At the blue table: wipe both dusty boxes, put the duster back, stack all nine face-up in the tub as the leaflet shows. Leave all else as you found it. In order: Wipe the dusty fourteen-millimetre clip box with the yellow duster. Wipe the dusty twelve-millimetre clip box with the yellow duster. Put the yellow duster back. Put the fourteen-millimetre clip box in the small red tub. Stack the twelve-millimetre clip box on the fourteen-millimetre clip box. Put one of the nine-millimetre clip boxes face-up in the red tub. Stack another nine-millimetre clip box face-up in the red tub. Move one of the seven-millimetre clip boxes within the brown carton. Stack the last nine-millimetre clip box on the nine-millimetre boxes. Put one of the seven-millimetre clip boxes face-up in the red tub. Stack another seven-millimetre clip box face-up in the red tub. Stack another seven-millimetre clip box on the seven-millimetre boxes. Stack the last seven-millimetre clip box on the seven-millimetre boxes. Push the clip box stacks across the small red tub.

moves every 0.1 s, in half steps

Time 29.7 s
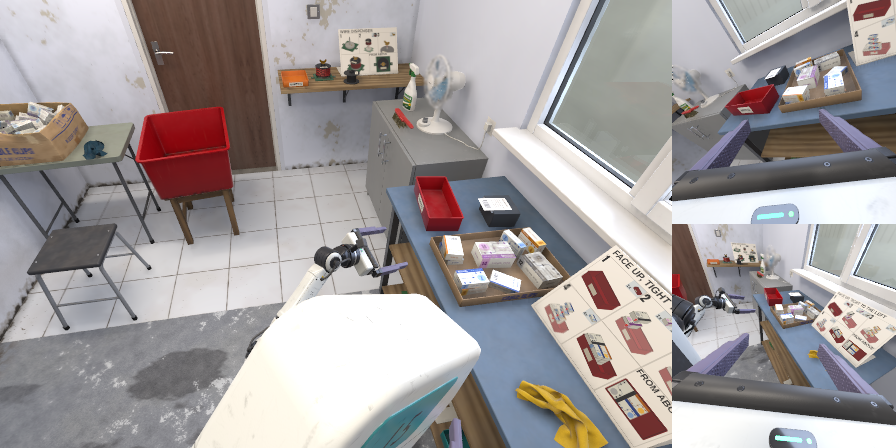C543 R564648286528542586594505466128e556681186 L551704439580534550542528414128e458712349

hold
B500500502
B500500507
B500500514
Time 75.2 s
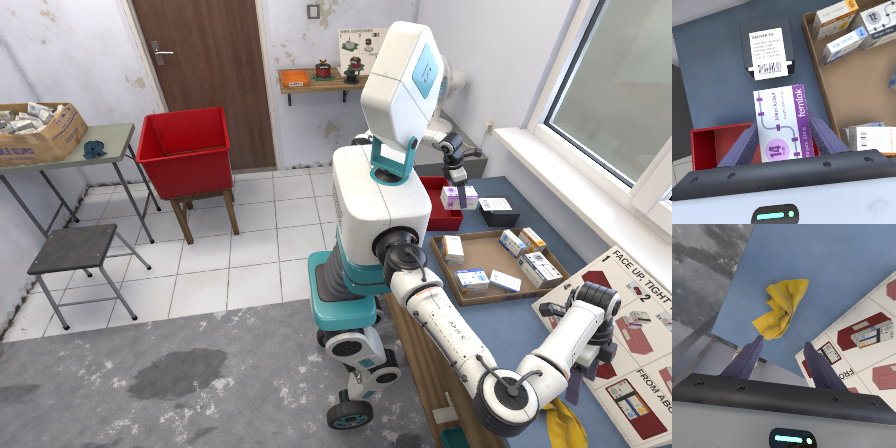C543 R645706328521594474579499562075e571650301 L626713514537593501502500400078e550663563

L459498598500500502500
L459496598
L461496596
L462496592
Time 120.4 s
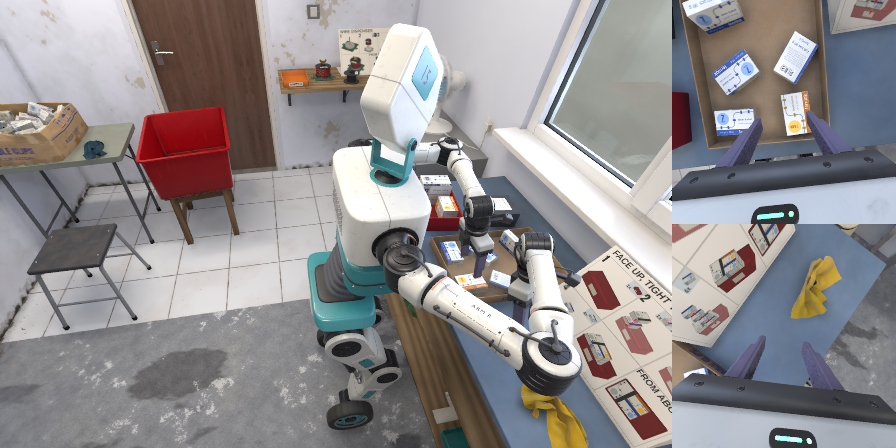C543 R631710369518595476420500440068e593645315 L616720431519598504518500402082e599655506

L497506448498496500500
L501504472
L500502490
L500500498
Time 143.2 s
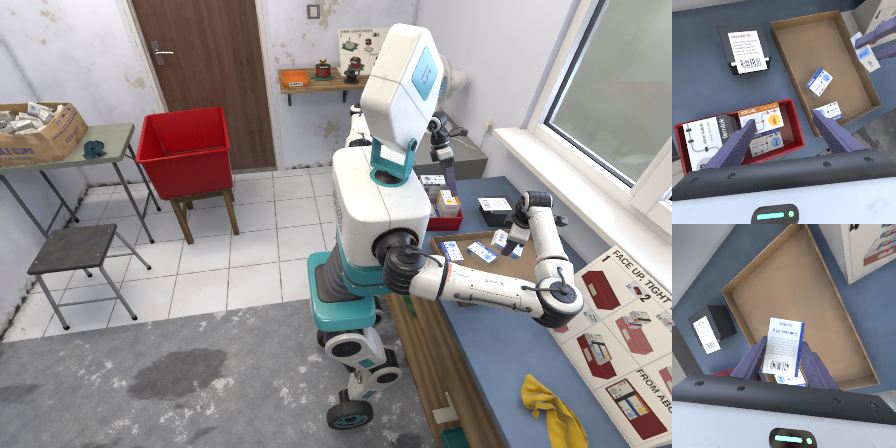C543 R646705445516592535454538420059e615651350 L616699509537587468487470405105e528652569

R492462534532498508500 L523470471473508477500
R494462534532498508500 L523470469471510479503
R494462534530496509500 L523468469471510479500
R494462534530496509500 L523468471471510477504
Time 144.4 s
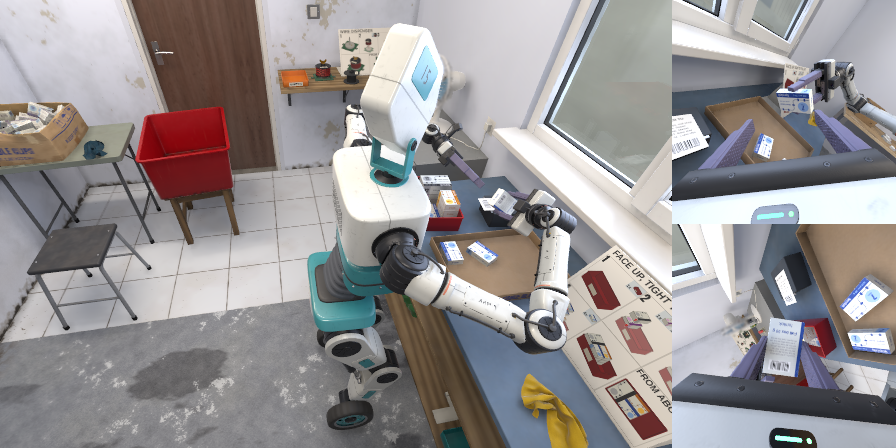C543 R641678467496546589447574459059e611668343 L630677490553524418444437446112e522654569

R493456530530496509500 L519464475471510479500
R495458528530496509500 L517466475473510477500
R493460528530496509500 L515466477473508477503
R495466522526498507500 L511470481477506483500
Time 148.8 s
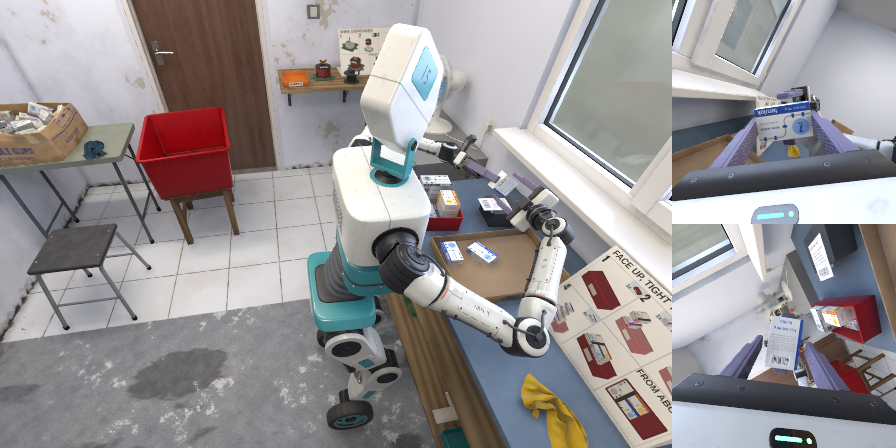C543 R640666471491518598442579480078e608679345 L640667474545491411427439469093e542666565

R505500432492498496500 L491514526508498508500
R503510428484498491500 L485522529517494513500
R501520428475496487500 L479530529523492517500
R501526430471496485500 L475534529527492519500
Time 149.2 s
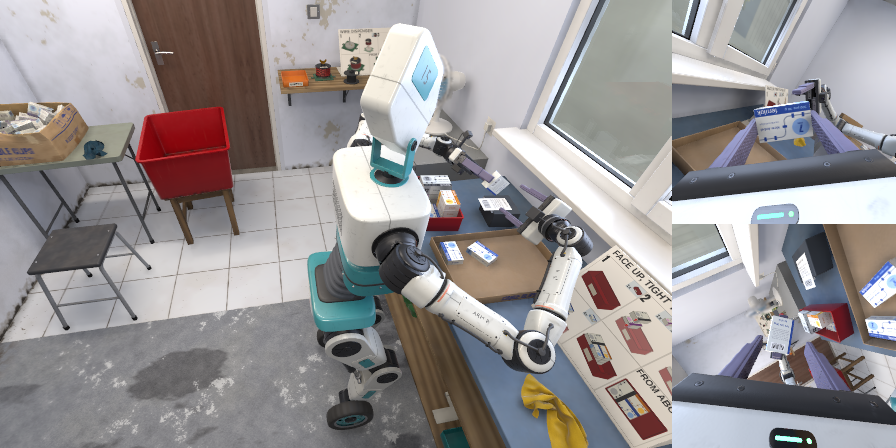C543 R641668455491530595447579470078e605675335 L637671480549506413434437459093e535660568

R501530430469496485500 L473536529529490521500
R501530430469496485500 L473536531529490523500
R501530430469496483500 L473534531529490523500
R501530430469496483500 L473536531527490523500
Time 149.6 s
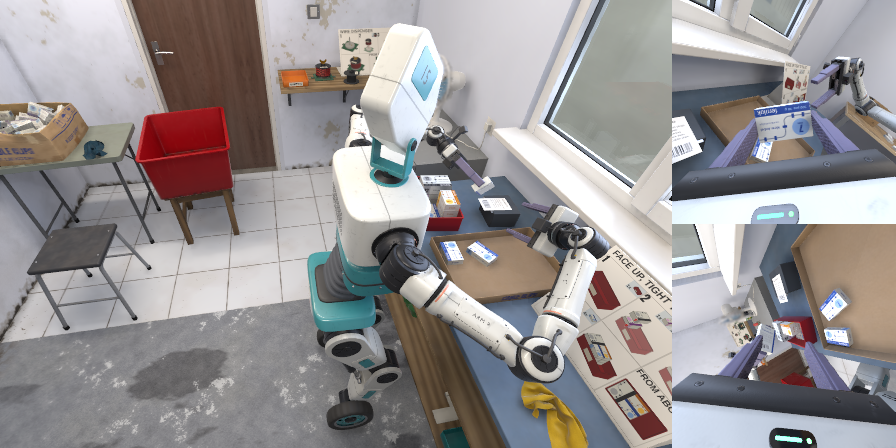C543 R641674441493549587456577453078e602667327 L632678486552529420447438443093e526654569

R501530428467496484500 L474536533527490523500
R501528428467496484500 L474536533529492523500
R503528428469496485500 L474534533529490523500
R503528428469496485500 L472532533527490521500
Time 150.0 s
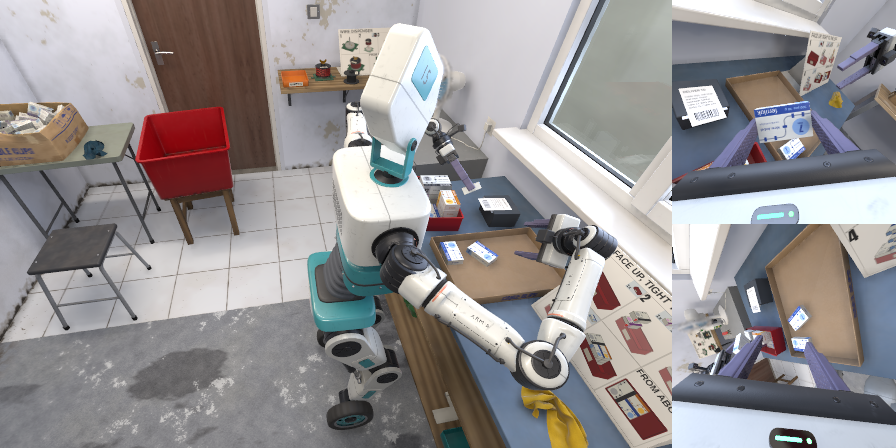C543 R641681423499571570468566432078e598661321 L625687494550557435464446424093e523652569

R501526428469496483500 L472534533527490521500
R503526430469496485500 L470534536529490523500
R503522442475496489500 L470532536529490523500
R502514460484498493500 L472530535529490523500
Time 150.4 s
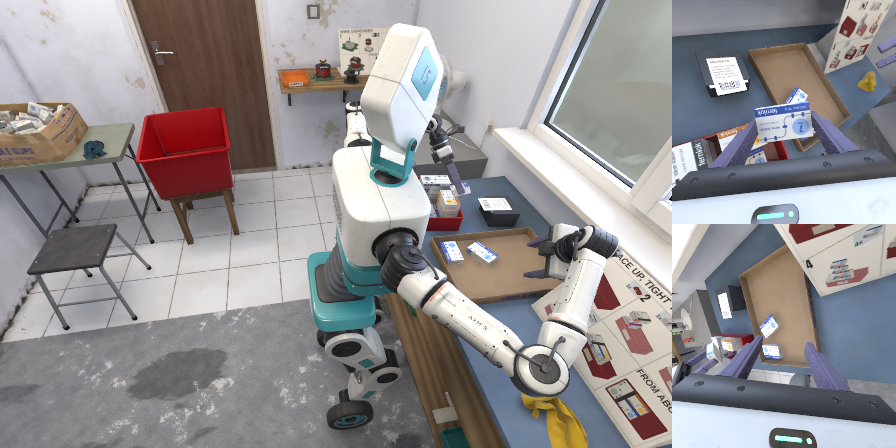C543 R642686408506584554477553419078e595658317 L618695502543577454478459411093e523651569

R499506478490500494500 L470532536529490523500
R500502492 L468530536527490521500
L468530536527490521500
L470530536529490523500
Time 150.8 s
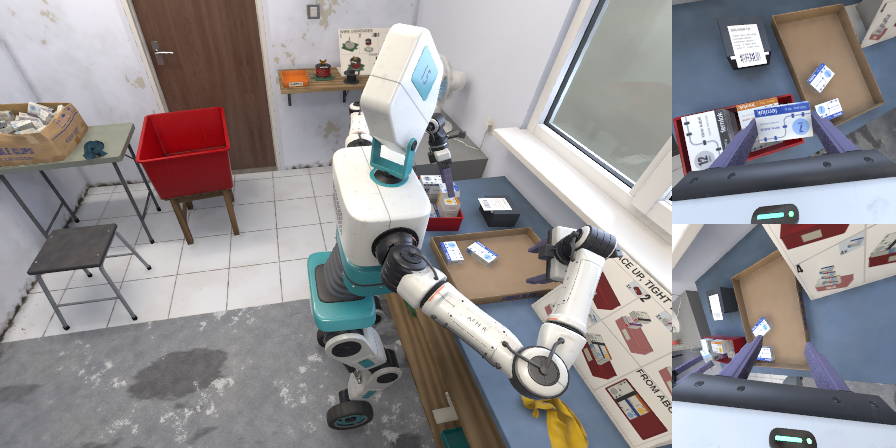C543 R642687405508586550478550416078e594657316 L611701510532591475491477403093e528650569

L470528534529492523500e534490496
L470526534527492521500
L473522529523492517500
L481516519515494513500
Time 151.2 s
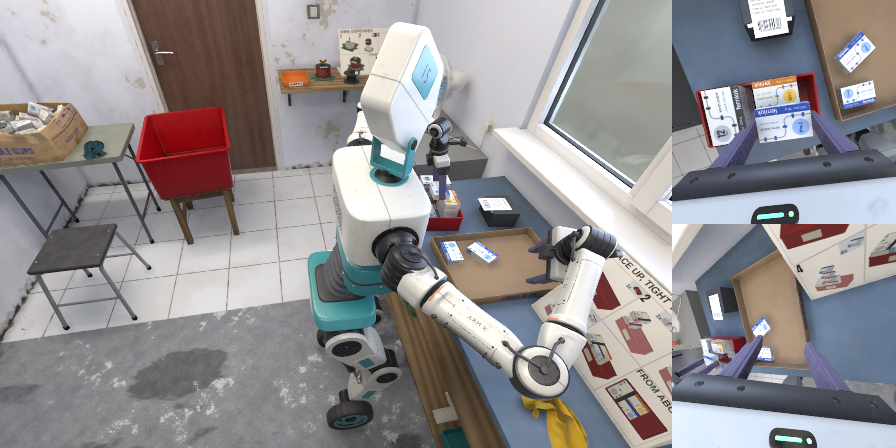C543 R642687405508586550478550416078e594657316 L605707518519598496500496400093e535649568

L490506510508498508500
L496502504
hold
hold
hold
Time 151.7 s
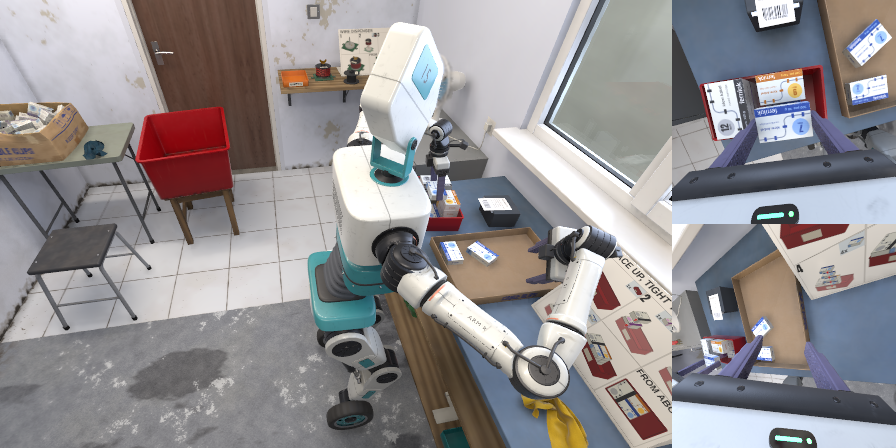C543 R642687405508586550478550416078e594657316 L604708519515599500501500400093e537649568

L500502498
L500506498
L500516498
L498524498
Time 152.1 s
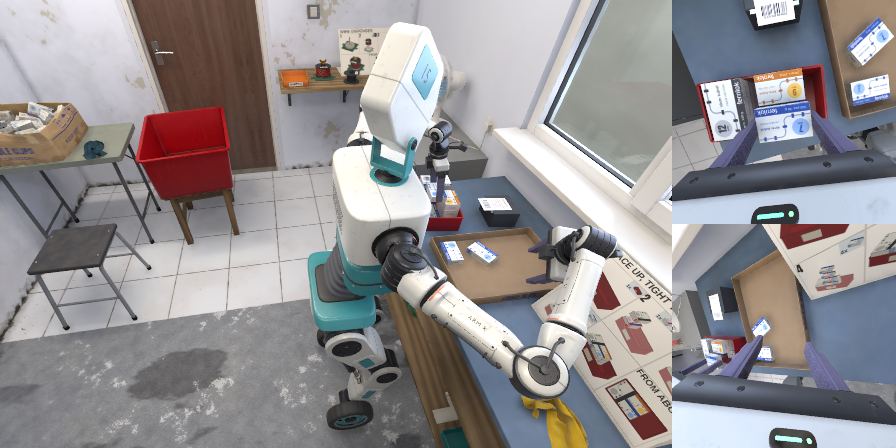C543 R642687405508586550478550416078e594657316 L604711519515599500501500400093e537649568

L498532500
L500540500
L500548500
L500552500
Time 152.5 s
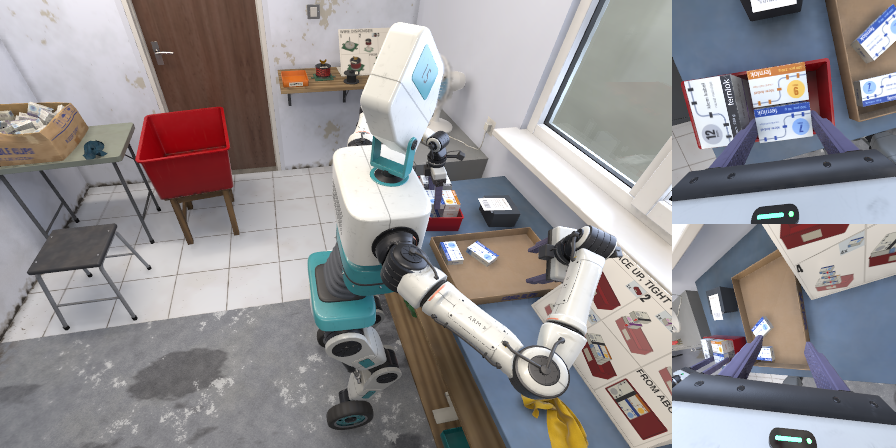C543 R642687405508586550478550416078e594657316 L603721519515599500501500400093e536652568

L500552500
L500548498
L498538498
L500526500
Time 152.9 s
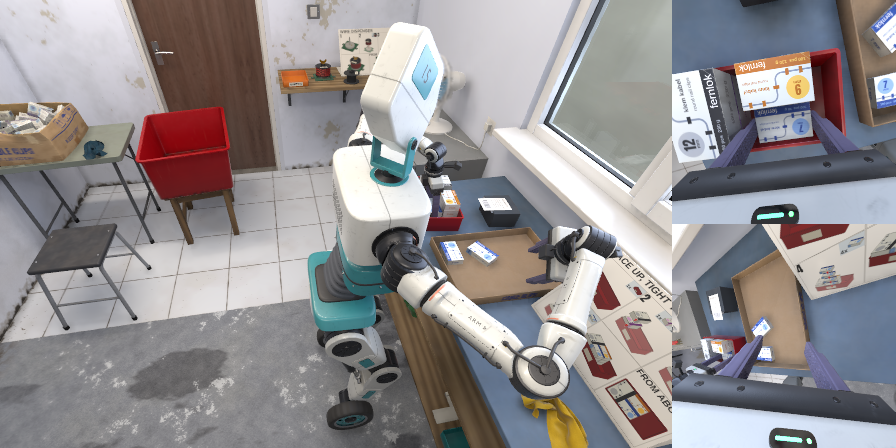C543 R642687405508586550478550416078e594657316 L603730519515599500501500400093e537654568

L500516502
L500508500
L500504500500498500500
hold
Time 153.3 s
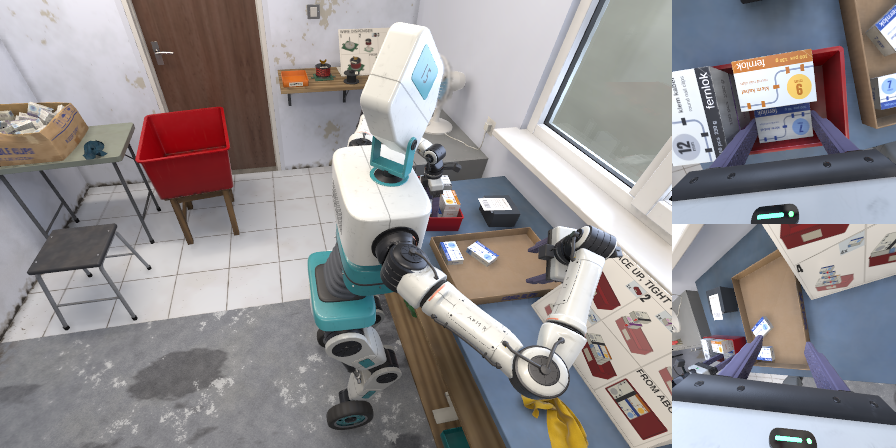C543 R642687405508586550478550416078e594657316 L603732519516599500502500400093e537655568

hold
L500500500500500500500
hold
hold
hold
L500500500500500500510
L500500500500500500509
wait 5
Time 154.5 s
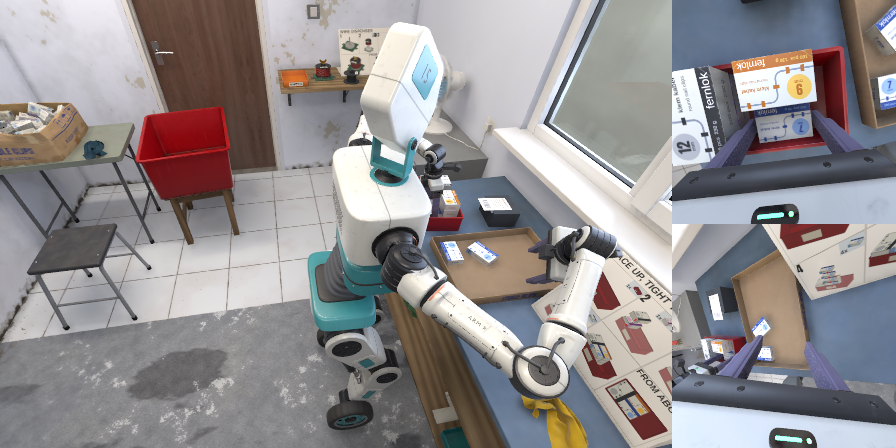C543 R642687405508586550478550416078e594657316 L603732519515599500502500400102e537655568

hold
L500496500
L500486500
L500468500
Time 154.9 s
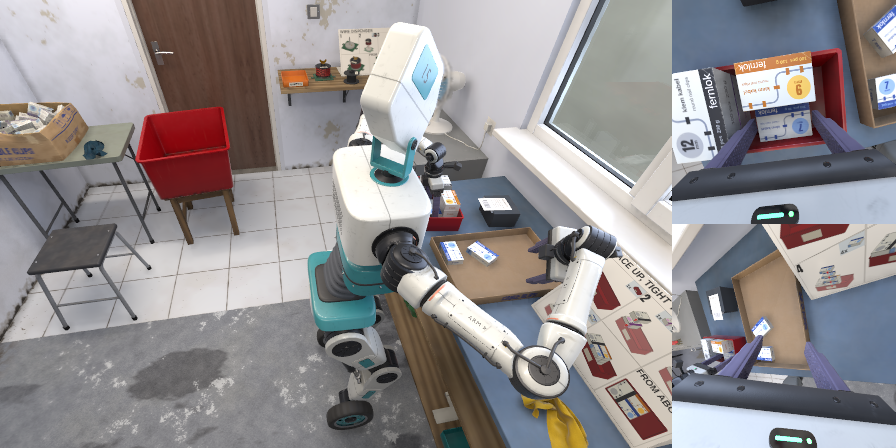C543 R642687405508586550478550416078e594657316 L603730519516599500502500400102e537655568

L500444500
L502426500500500500505
L502422496
L509430484500494502514
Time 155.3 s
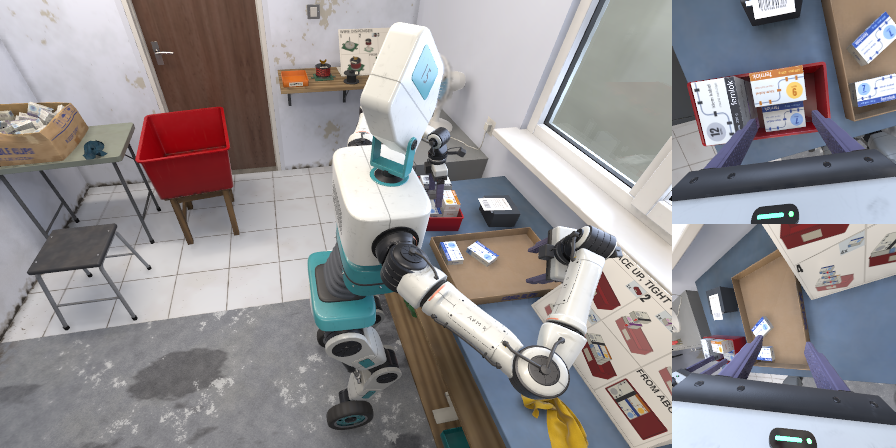C543 R642687405508586550478550416078e594657316 L604714518516599500502500400102e536651568

L524448461500486500500
L537470440500482500500
L546490424500476500500e602488463
L552504413502474498500e610488451
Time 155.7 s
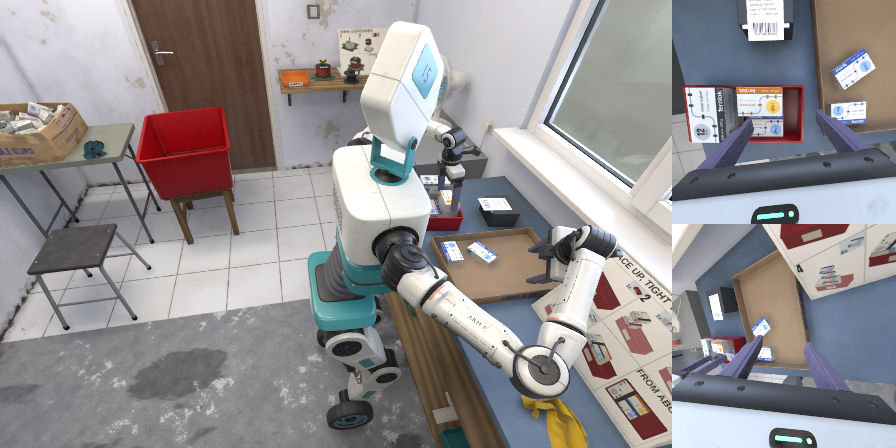C543 R642687405508586550478550416078e594657316 L613708504516599503518500402116e554649563

L554514411502474498500
L552520411500472498500
L552522411500472496500
L552526411500474496500
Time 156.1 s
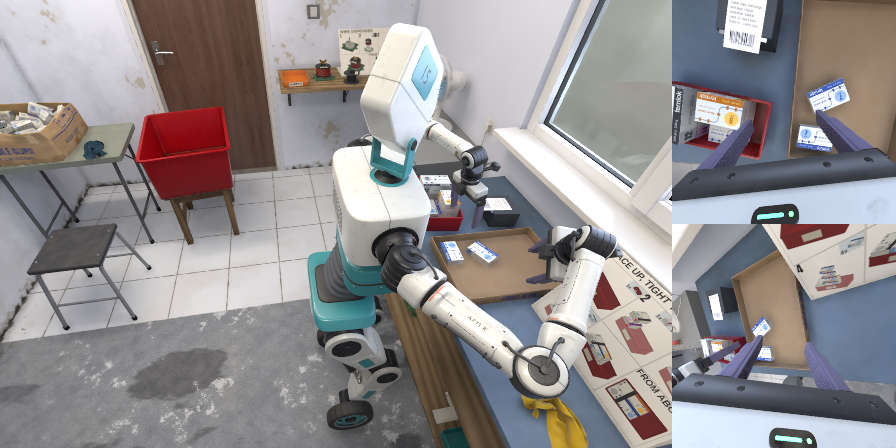C543 R642687405508586550478550416078e594657316 L624712484516598508539501408116e577649547

L552530413500474498500
L550536417500474498500
L546542422500476496500
L539538434498480496500
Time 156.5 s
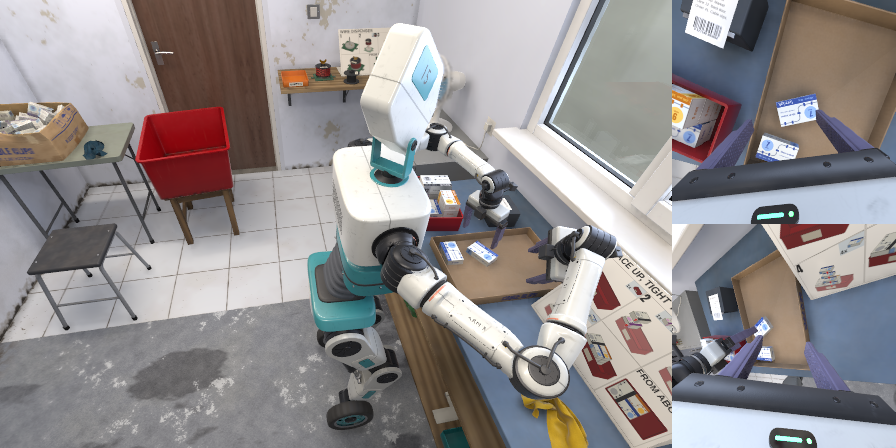C543 R642687405508586550478550416078e594657316 L635721465515598511556501417116e592653528

L528528453498486496500
L517518473500492498500
L508508490500496498500
hold
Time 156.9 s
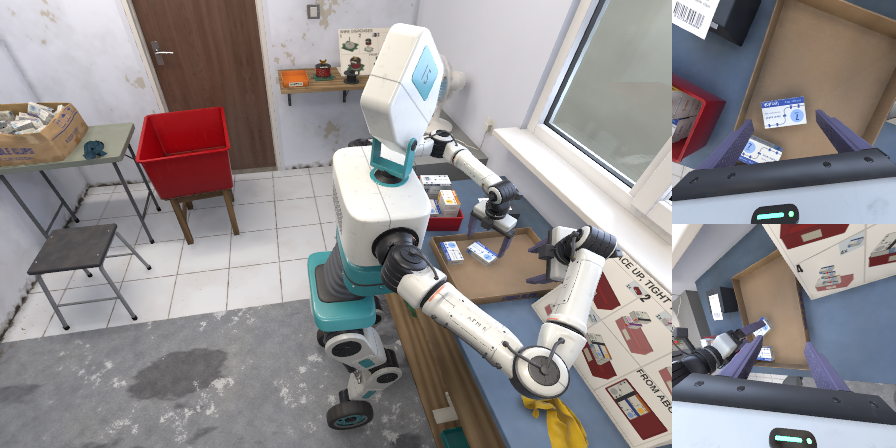C543 R642687405508586550478550416078e594657316 L638724460515598512561501420116e595655520

hold
hold
L502510502
L504524504
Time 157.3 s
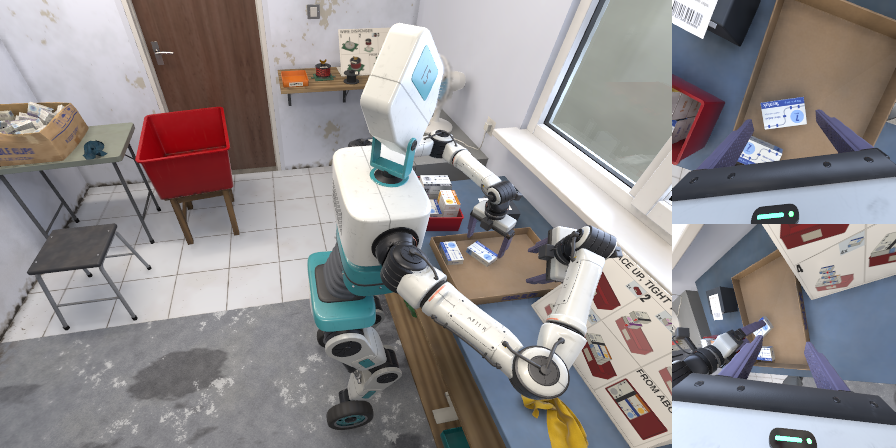C543 R642687405508586550478550416078e594657316 L638725461515598512560500420116e595656520

L506540506
L510550508498502500500
L508550506
L506540506
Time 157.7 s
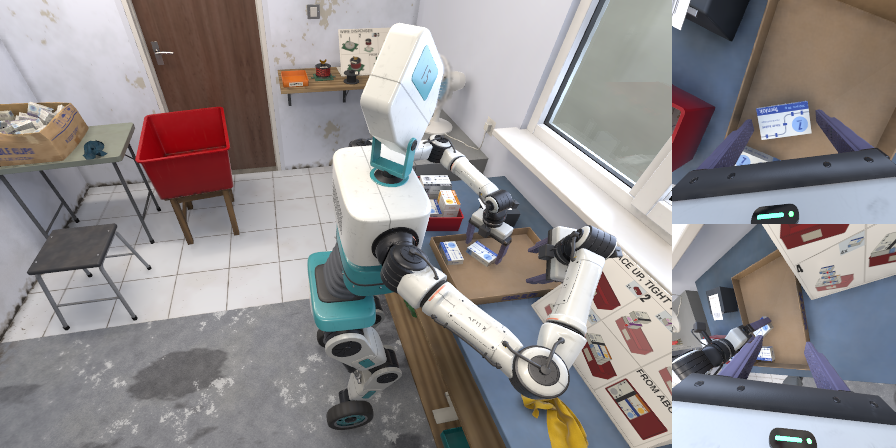C543 R642687405508586550478550416078e594657316 L640736462515598511560500420116e594661520

L504526502
L502514502
hold
hold
L500500500
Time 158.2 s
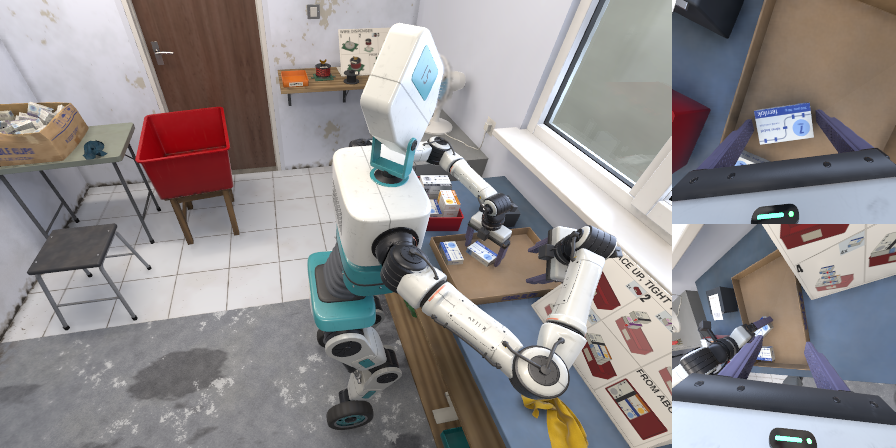C543 R642687405508586550478550416078e594657316 L640738462515598511560500420116e594663520

hold
L500500500500500500467
hold
hold
hold
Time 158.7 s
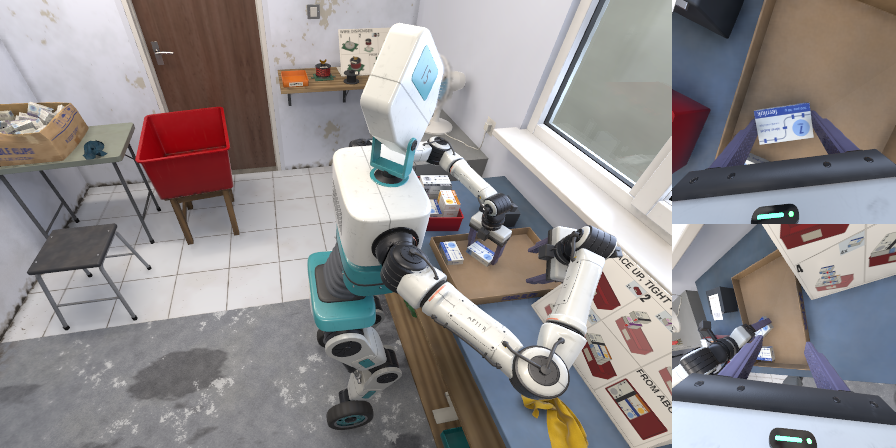C543 R642687405508586550478550416078e594657316 L640738462515598511560500420093e594663520

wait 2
L500498500
L500488500
L500472500
L500448502e502468504
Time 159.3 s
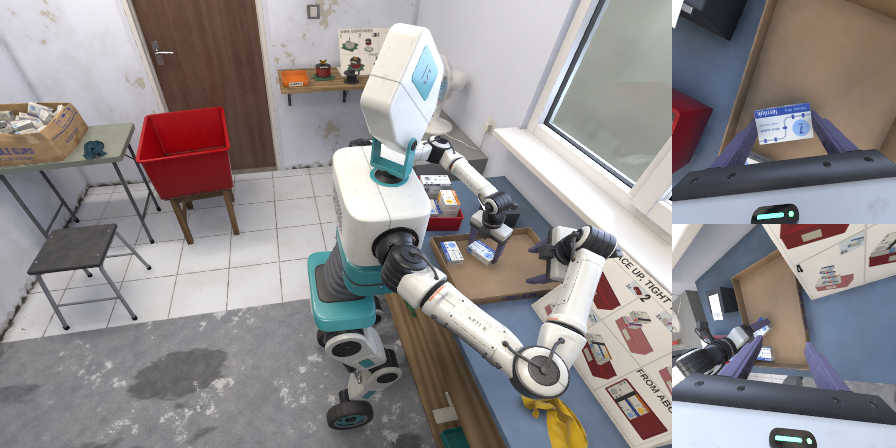C543 R642687405508586550478550416078e594657316 L640736462515598511560499420093e594662521

L496428506500502500500e500456510
L485426521500506500500
L472434541500512500500
L461444562500520502500
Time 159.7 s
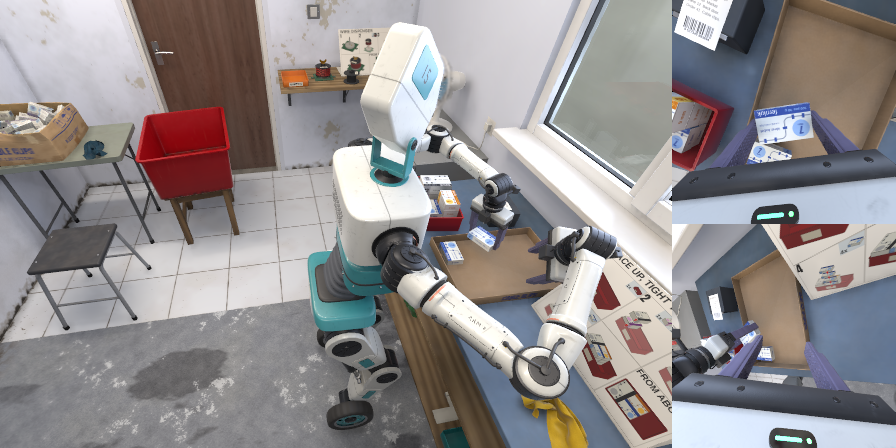C543 R642687405508586550478550416078e594657316 L637720467517598510556499417093e592653528

L452454576502524502500
L446466583502526502500
L444472585500528502500
L442476589500528502500
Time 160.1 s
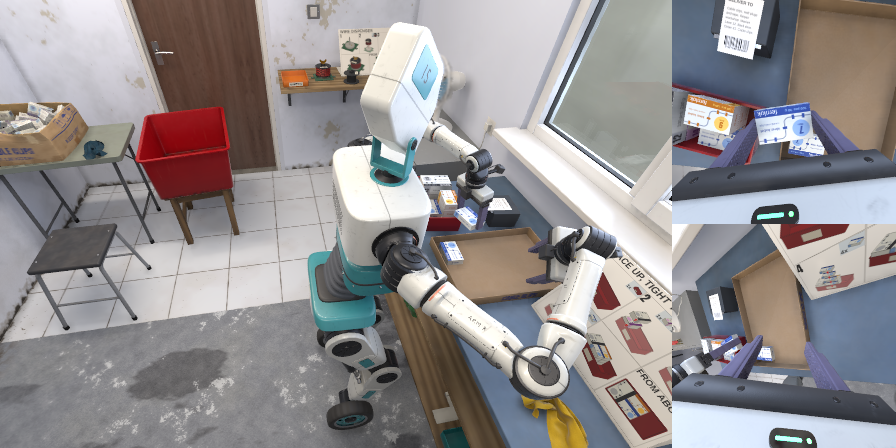C543 R642687405508586550478550416078e594657316 L626712485518598507538499407093e578649547

L442478589502528502500
L442484589502528502500
L444488589500528502500
L444496587500526502500
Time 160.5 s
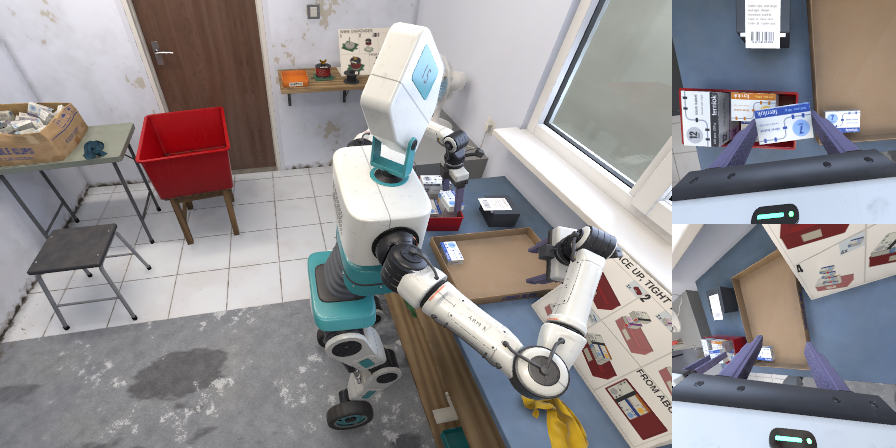C543 R642687405508586550478550416078e594657316 L613708505519598503517500401093e554649562

L448502579502524502500
L463504558502518500500
L476504537500512500500
L489502519
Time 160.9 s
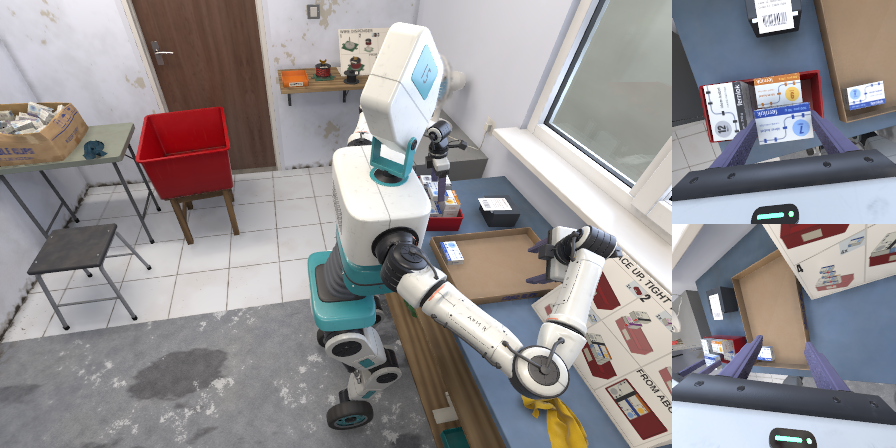C543 R642687405508586550478550416078e594657316 L604708518520598500502500400093e535650568

hold
hold
hold
L500502500500500502500
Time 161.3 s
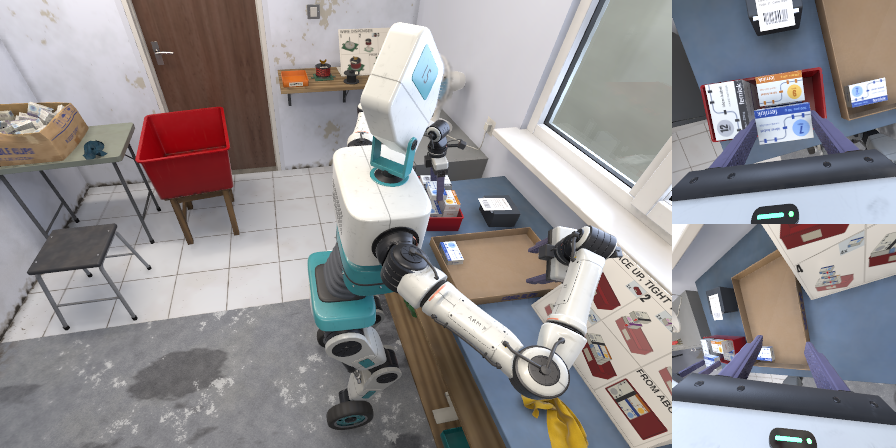C543 R642687405508586550478550416078e594657316 L604708519519598500502500400093e535650568

L500506500
L500516500
L502524500
L500534500
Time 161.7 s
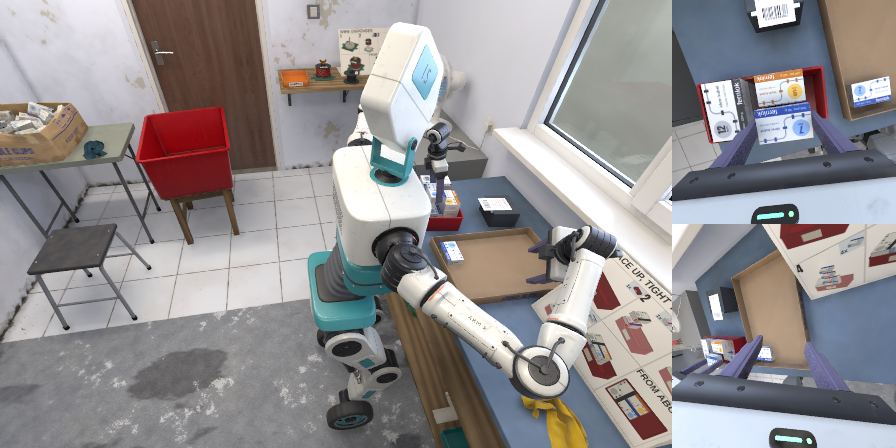C543 R642687405508586550478550416078e594657316 L604712519518598500502500400093e535651568

L500540500
L500544500
L500546500e502502500
L500538500500502500500
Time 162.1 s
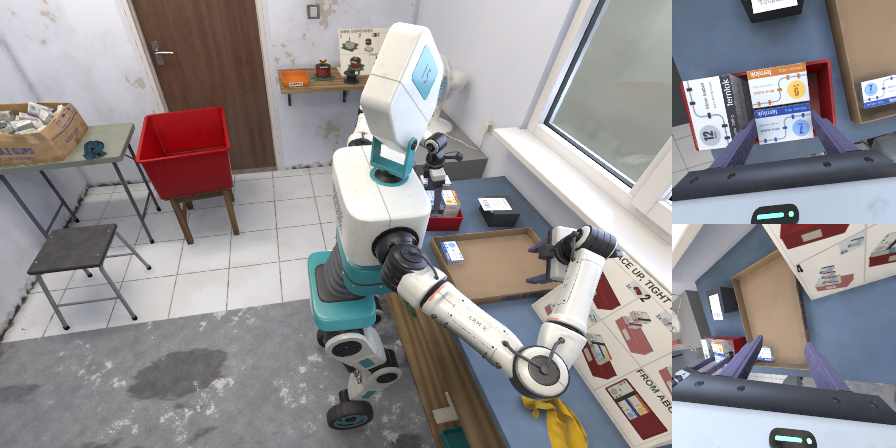C543 R642687405508586550478550416078e594657316 L604722519518598500502500400093e535653568

L500524500
L500516500500500500500
L500508500
L500502500
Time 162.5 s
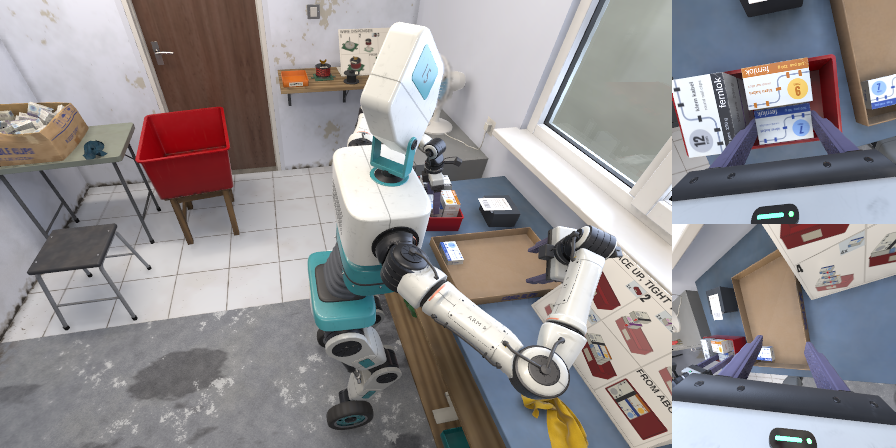C543 R642687405508586550478550416078e594657316 L604726519518598500501500400093e535653568

hold
hold
L500500500500500500510
L500500500500500500509
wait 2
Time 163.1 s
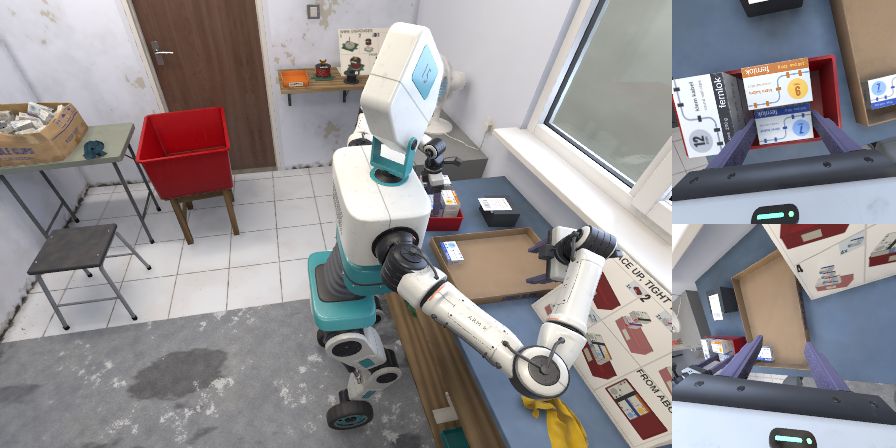C543 R642687405508586550478550416078e594657316 L604726519518598500501500400103e535653568

hold
hold
L500494500
L500484500
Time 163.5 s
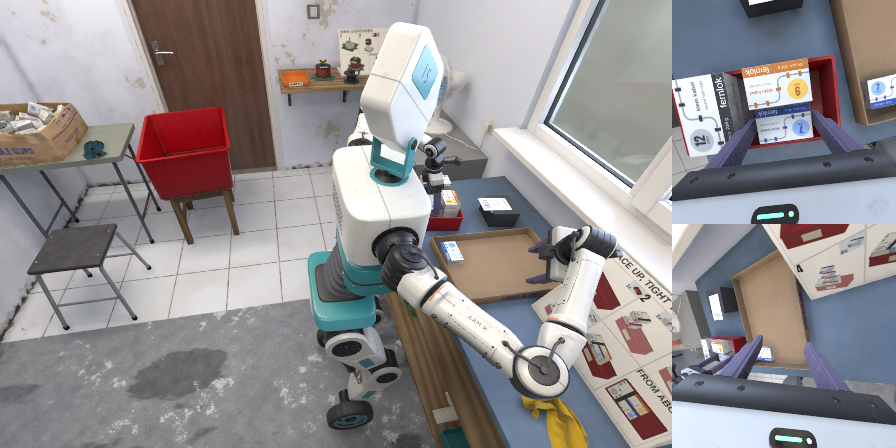C543 R642687405508586550478550416078e594657316 L604725519518598500501500400102e535653568

L500464500
L500442500
L500434492
L501440478
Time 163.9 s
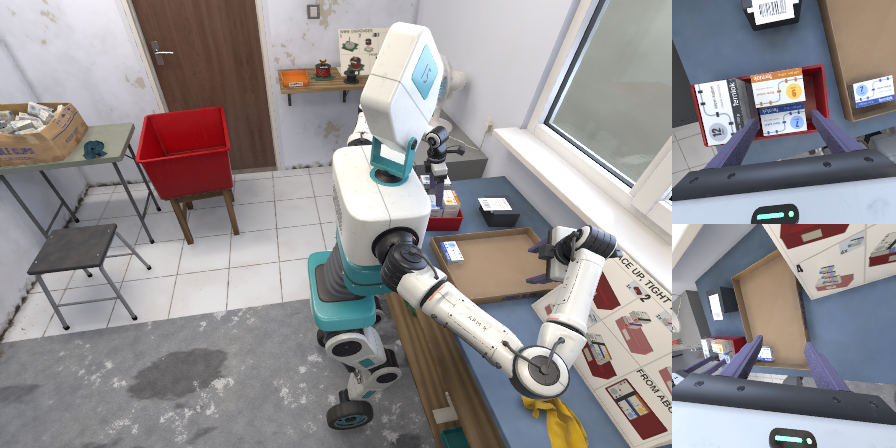C543 R642687405508586550478550416078e594657316 L604712518519598500501500400102e535651568

L506456456500498502500
L509476431500496502500
L510496415500496502500
L512510407500496500500e594492461
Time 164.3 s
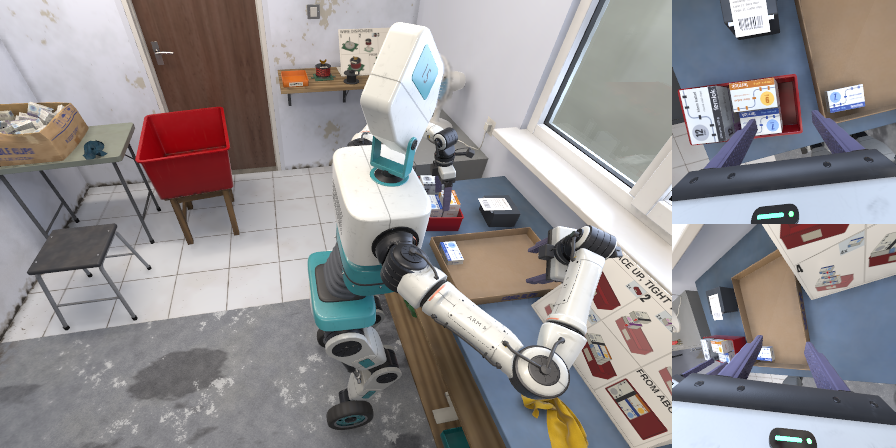C543 R642687405508586550478550416078e594657316 L606708502517598501504500400102e550649564

L511520405500496500500
L511524405500496500500
L512528407500496502500
L512532409
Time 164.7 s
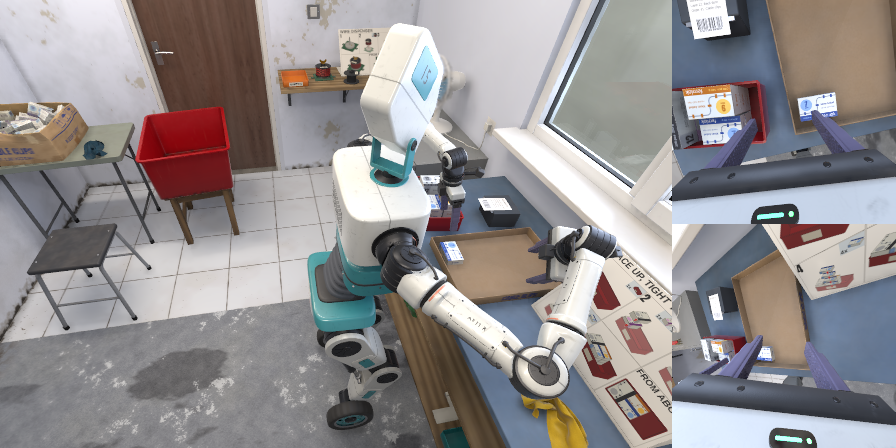C543 R642687405508586550478550416078e594657316 L609714481516599503507501400102e571650552

L512538413498496500500
L510542417
L507538434498498498500
L504528456
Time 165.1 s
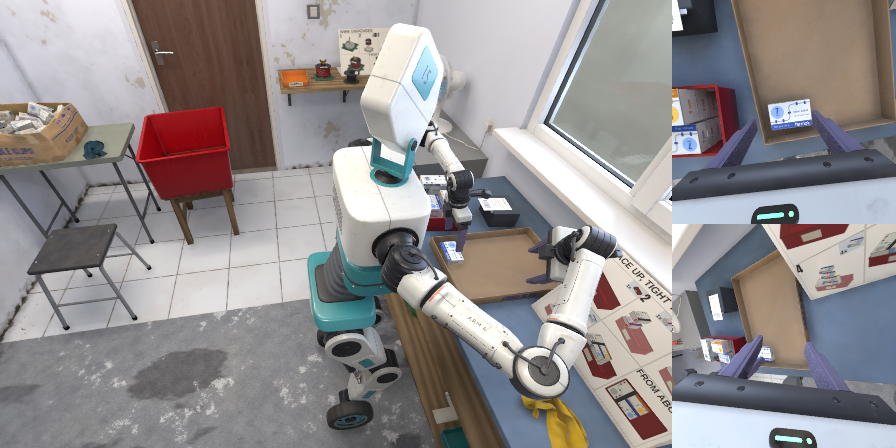C543 R642687405508586550478550416078e594657316 L610723464516599502509501400102e585655538

L503516476
hold
hold
hold
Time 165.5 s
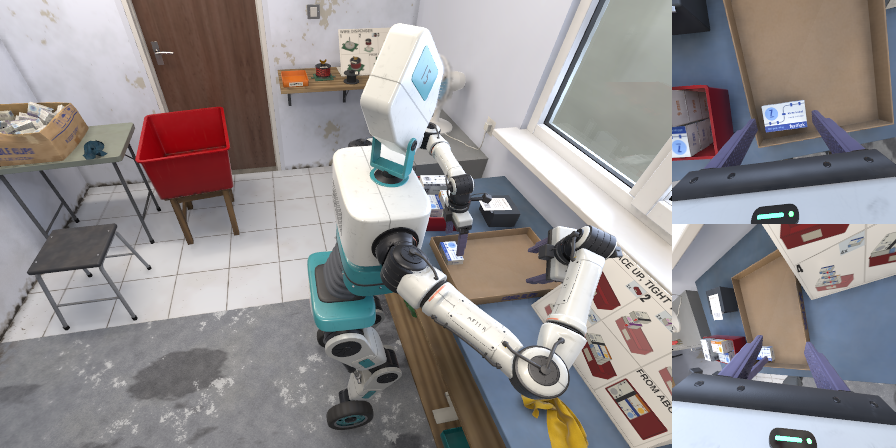C543 R642687405508586550478550416078e594657316 L611724462517599502509500400102e587656535

hold
L502510500
L504522500
L506538500
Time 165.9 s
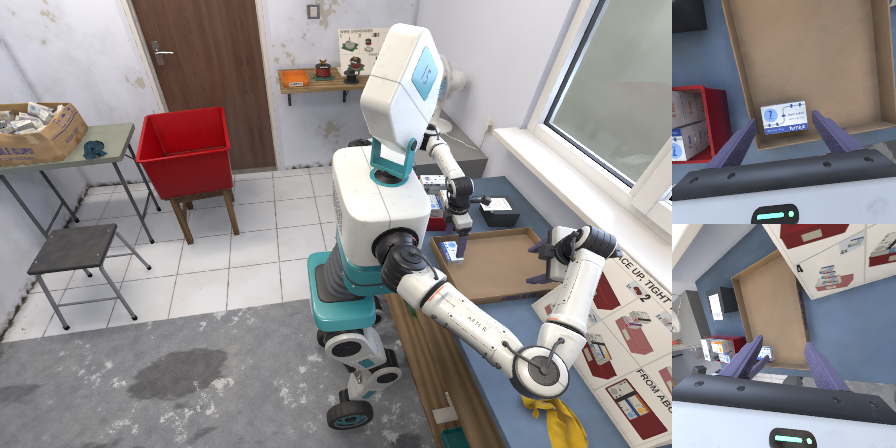C543 R642687405508586550478550416078e594657316 L611727462517599502509500400102e587657535

L508550500500500502500e500522496
L508550502e498518500
L506540502
L504526500
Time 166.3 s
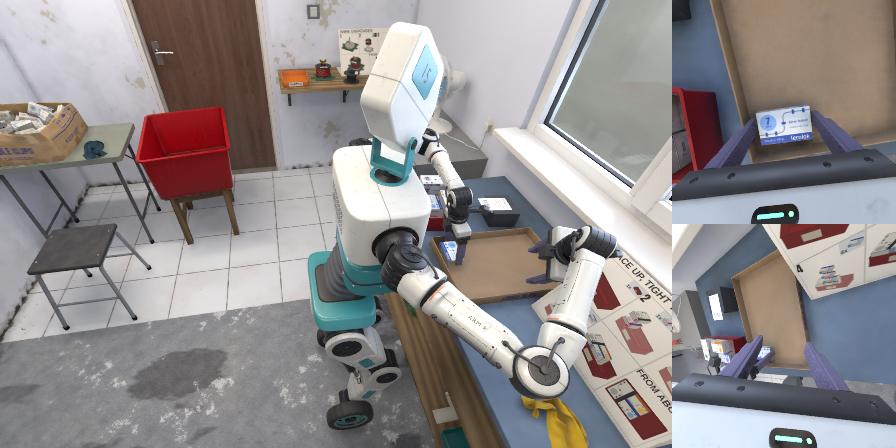C543 R642687405508586550478550416078e594657316 L613737463516599502509500400102e587662535

L502514500
L500506500
hold
hold
L500500500500500500481
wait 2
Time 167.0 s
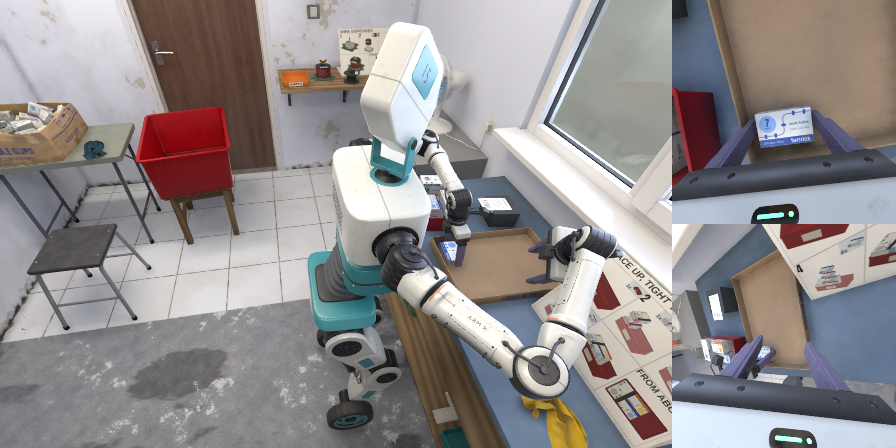C543 R642687405508586550478550416078e594657316 L613739463516599502509500400102e587663534

hold
hold
hold
L500496498
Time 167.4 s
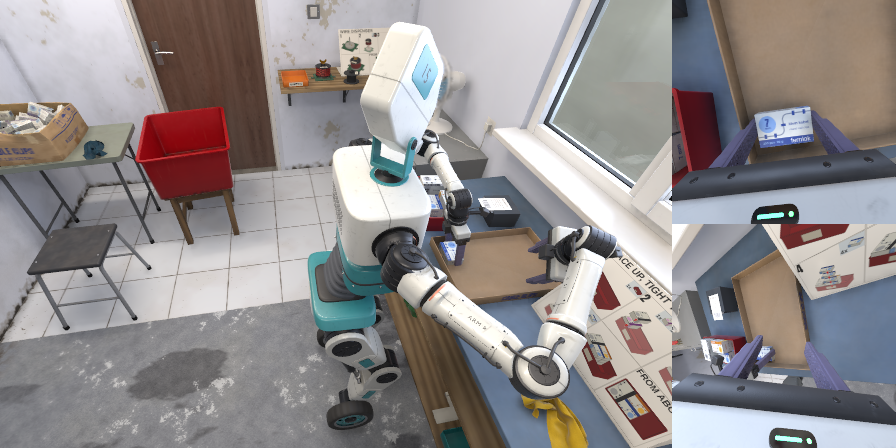C543 R642687405508586550478550416078e594657316 L613738463516599502509500400093e587663534

L500486498
L500472500
L500450502
L500434502500502500500
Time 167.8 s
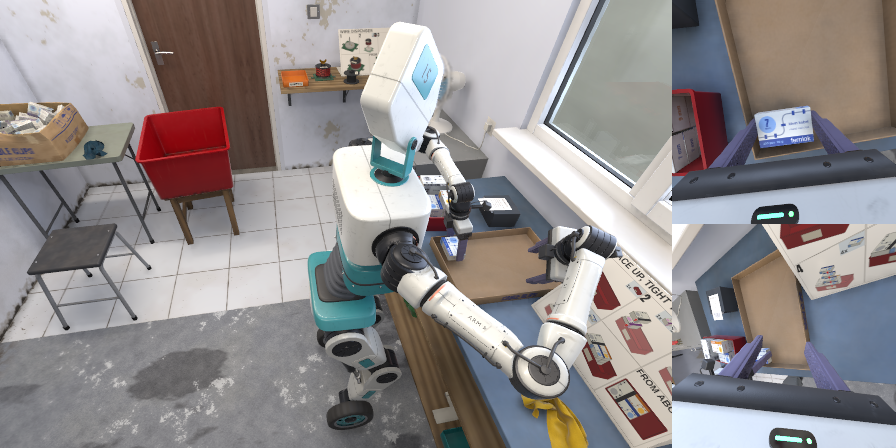C543 R642687405508586550478550416078e594657316 L613730463516599502509500400093e587660535

L498438506500510500500
L497452512502518502500
L497470516504526504500
L497482518504532504500
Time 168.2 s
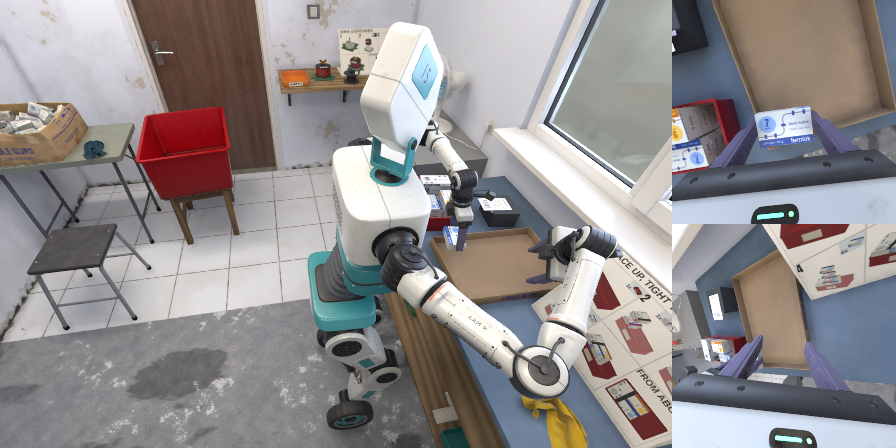C543 R642687405508586550478550416078e594657316 L612721465515599501493502400093e585654538

L495488522504534504500
L495490522504536504500
L495490522504536504500
L495488520504536504500
